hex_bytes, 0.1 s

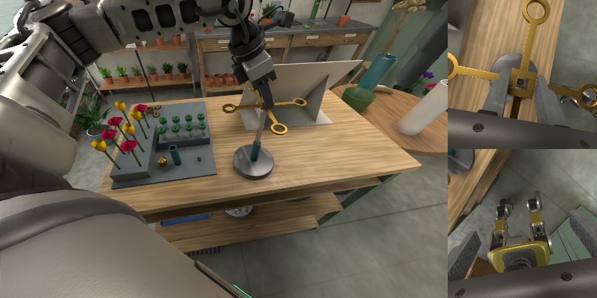R 227 61 122, 0 100 0, 87 0 -50, 110. L 107 215 364, 46 89 7, 16 0 -99, 30. Base. Head 30 48. Camera 484, 0 74 67, 100 0 0

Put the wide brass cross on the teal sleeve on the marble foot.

8008008008008008000007D47FF84F800800800D23800800800800800
